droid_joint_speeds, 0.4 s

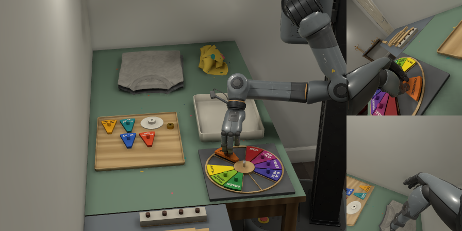R joints 107 33 -67 71 -106 88 -120, 588 92 488, 0 0 -100, 100 0 0, 96, tips 17 -13 122, 29 106 123, 6 107 125, -18 107 121. L joints -35 14 -7 124 -30 -90 92, 278 426 48, -1 7 -100, -3 -100 -7, 3, tips 17 -38 123, 24 -57 124, 6 -56 125, -13 -42 57. Torso joints 717. Base. Camera 129 2055 1189, 17 -83 -52, -98 -18 -3

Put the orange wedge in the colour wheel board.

[0.00, 0.00, 0.00, 0.00, 0.00, 0.00, 0.00, 0.00, 0.000, 0.000, 0.000, 0.000, 0.000, 0.000, 0.000, 0.000, 0.000, 0.000, 0.000, 0.000, 0.01, -0.01, -0.01, -0.07, -0.01, 0.05, 0.02, 1.00, 0.000, 0.000, 0.000, 0.000, 0.000, 0.000, 0.000, 0.000, 0.000, 0.000, 0.000, 0.000, 0.000, 0.000, 0.000, 0.000]
